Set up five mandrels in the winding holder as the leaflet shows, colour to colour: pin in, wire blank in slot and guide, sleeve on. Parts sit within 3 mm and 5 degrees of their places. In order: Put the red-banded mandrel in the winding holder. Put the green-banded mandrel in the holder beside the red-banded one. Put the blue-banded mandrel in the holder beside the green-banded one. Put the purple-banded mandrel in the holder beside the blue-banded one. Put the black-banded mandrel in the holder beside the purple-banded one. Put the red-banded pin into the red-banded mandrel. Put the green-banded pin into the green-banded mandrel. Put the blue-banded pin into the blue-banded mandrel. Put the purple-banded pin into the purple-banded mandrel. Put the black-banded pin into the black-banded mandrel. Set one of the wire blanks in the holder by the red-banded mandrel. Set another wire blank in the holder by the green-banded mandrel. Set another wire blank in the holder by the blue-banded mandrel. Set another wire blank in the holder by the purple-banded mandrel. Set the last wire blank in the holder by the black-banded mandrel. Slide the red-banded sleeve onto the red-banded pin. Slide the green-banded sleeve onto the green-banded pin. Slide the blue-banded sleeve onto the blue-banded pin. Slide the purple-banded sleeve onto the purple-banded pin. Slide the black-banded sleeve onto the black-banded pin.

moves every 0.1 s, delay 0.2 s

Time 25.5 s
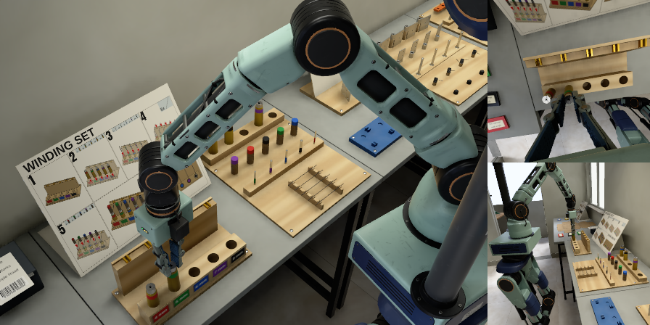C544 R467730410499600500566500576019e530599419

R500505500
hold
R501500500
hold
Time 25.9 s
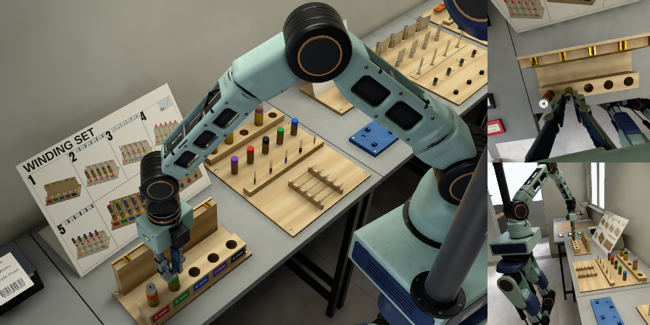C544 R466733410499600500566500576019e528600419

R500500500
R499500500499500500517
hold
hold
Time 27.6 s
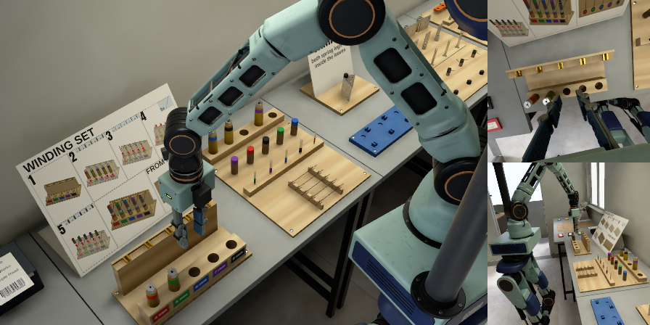C544 R479721430499600499567501574036e542588430

R521500547501502500500
R520501548
R518500549500501499500
R514500550500501499500
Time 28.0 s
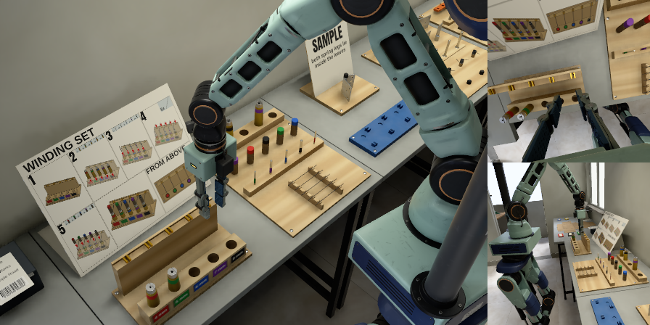C544 R488721451499600500568501573036e548586439

R512501551
R509501551500501500500
R505500551500502500500
R502500551
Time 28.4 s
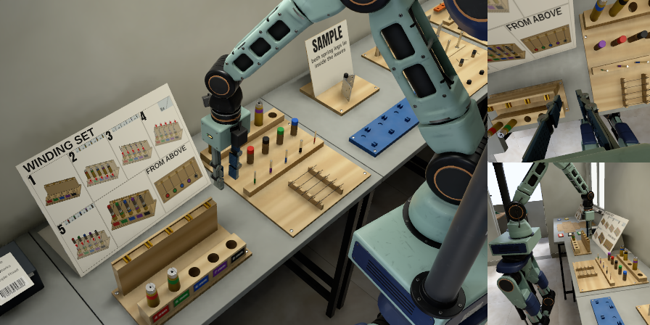C544 R494721473500600499569501572036e551589450

R497500551501501500500
R493500551
R488500550501501500500
R484500549
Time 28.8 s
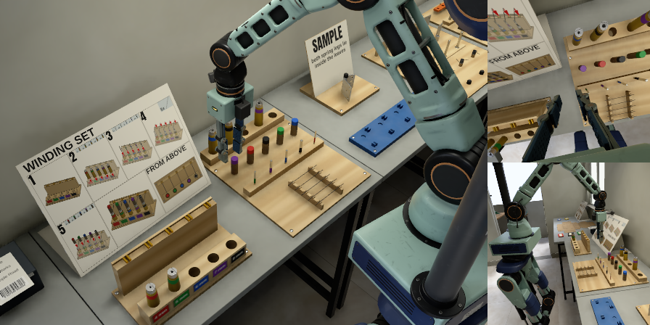C544 R494721496500600499571501571036e550596460

R481502546501501500500
R477505543
R480509534501501500500
R486513522
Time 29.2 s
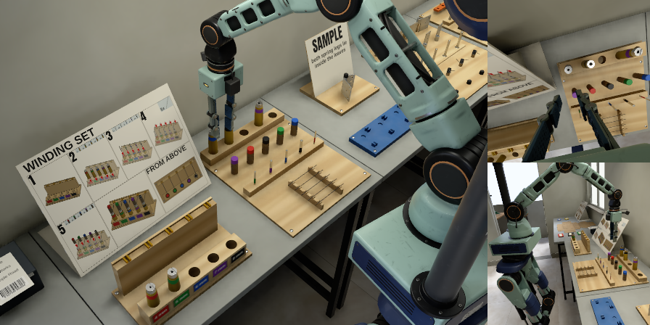C544 R486721517500600499572501570036e544611471

R493511510
R497505503
hold
hold
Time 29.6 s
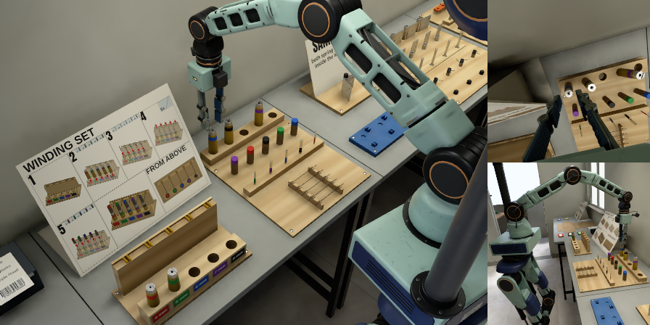C544 R481726525501600499572500569036e541619474

hold
R500507500
R500513500500500501500
R501515500
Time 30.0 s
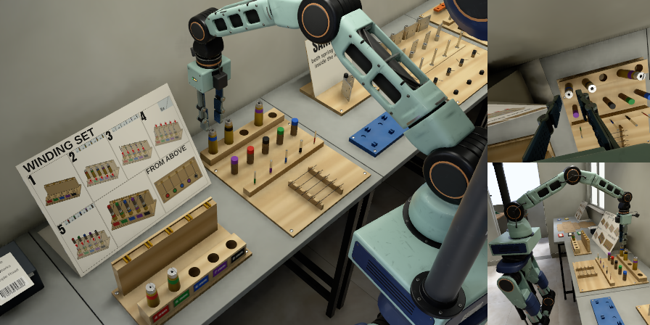C544 R480726525500600500572500569036e541619474

R501513500
R500510499
R500505500
R500502500
